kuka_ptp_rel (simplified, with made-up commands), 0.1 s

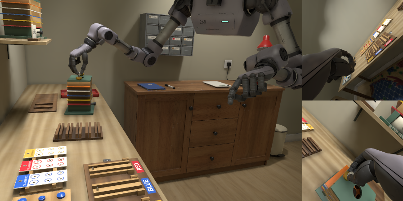R joints 19 23 98 14 -81 16, 565 -426 215, -1 0 -100, 97 -25 -1, 6, tips 15 36 124, 21 57 125, 5 58 126, -12 43 56, -28 40 51. L joints -15 27 124 2 -48 3, 472 388 221, 43 30 -85, -90 25 -36, 0, tips 32 -78 94, 26 -110 121, 5 -40 64, -11 -38 59, -27 -36 54. Torso joints 613. Base. Camera 1123 659 396, -68 -69 -26, -72 69 5

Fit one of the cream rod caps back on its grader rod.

R: PTP_REL {A1 -0.05, A2 -0.04, A3 -0.11, A4 -0.04, A5 0.16, A6 -0.03}
R: GRIP(0.0)
R: SET_thumb({thumb_x -1.0, thumb_y -4.0, thumb_z 2.0})
R: SET_index({index_x 1.0, index_y 1.5, index_z 0.8})
R: SET_middle({middle_x 0.0, middle_y 1.8, middle_z 0.8})
